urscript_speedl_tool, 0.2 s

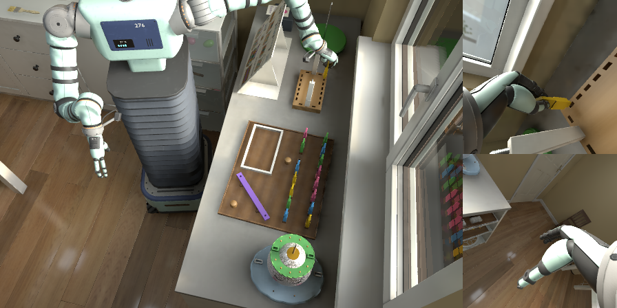R -453 1111 652, 0 100 0, 3 0 -100, 81, tips 13 -10 103, 18 89 104, 3 90 105. L 396 1282 1239, 7 97 25, -97 1 26, 2, tips 13 -32 104, 18 -47 106, 3 -47 106. Base. Camera 1405, -2 85 52, 100 3 0

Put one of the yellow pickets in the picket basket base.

speedl(in_tool([0.000, 0.000, 0.000, 0.00, 0.00, 0.00]), a=5) # right
rq_move(0) # right
set_thumb([0.000, 0.000, 0.000]) # right
set_index([0.000, 0.000, 0.000]) # right
set_middle([0.000, 0.000, 0.000]) # right
speedl(in_tool([-0.004, 0.006, 0.009, 0.00, 0.00, 0.00]), a=5) # left
rq_move(255) # left
set_thumb([0.000, 0.000, 0.000]) # left
set_index([0.000, 0.000, 0.000]) # left
set_middle([0.000, 0.000, 0.000]) # left
set_base([0.000, 0.000, 0.00])
